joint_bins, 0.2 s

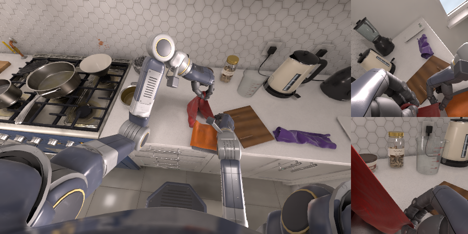R joints 31 -20 -37 118 -26 -44 58, 458 -149 487, 50 33 -80, 73 -66 18, 0, tips 15 44 122, 24 54 124, 6 53 124, -10 43 56, -22 42 51. L joints -10 49 -12 91 51 -103 -34, 454 -64 663, 2 -17 -99, -11 98 -17, 0, tips 18 -48 121, 24 -56 126, 6 -50 123, -10 -43 56, -22 -42 51. Torso joints 680. Base. Head 6 57. Camera 102 6 1050, 54 5 -84, 10 -100 0

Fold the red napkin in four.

123 149 129 132 149 105 104 0 128 128 128 128 128 128 128 128 128 128 128 128 128 128 128 136 132 129 134 136 118 132 0 128 128 128 128 128 128 128 128 128 128 128 128 128 128 128 128 128 128 128 128 128
